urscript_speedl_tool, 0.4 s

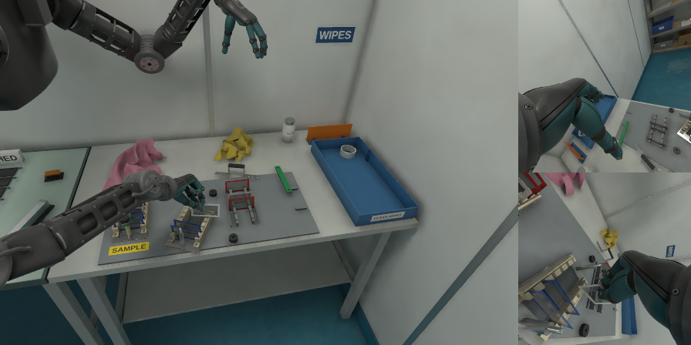R -145 658 648, 57 82 2, 6 -6 100, 0, tips 14 39 125, 23 49 125, 7 52 125, -10 42 58. L -37 297 917, 4 99 -14, -87 10 49, 96, tips 15 12 123, 21 -106 124, 4 -106 125, -13 -107 122. Base. Camera 1568, 3 63 77, 100 -5 0

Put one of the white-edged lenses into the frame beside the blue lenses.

speedl(in_tool([0.087, -0.031, -0.038, 0.15, -0.02, 0.23]), a=5) # right
rq_move(255) # right
set_thumb([0.000, 0.000, 0.000]) # right
set_index([0.000, 0.000, 0.000]) # right
set_middle([-0.002, -0.003, -0.001]) # right
set_ring([0.000, 0.000, 0.000]) # right
speedl(in_tool([0.000, 0.000, 0.000, 0.00, 0.00, 0.00]), a=5) # left
rq_move(0) # left
set_thumb([0.000, 0.000, 0.000]) # left
set_index([0.000, 0.000, 0.000]) # left
set_middle([0.000, 0.000, 0.000]) # left
set_ring([0.000, 0.000, 0.000]) # left
set_base([0.000, 0.000, 0.000])
